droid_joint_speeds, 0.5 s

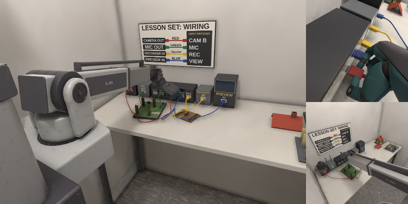R joints -12 76 222 -38 -62 114, 821 66 37, 36 14 -92, 19 -98 -8, 0, tips 18 32 104, 19 63 105, 7 32 70, -8 28 64, -17 31 56. Torso joints 713. Base. Camera -246 -554 596, 73 53 -43, 56 -83 -8

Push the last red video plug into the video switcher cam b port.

[-0.01, 0.00, 0.024, -0.01, -0.04, 0.14, 1.00, 0.001, 0.014, -0.011, 0.002, -0.010, -0.011, 0.000, 0.000, 0.000, 0.000, 0.000, 0.000, 0.000, 0.000, 0.000, 0.000, 0.000, 0.000, 0.000]
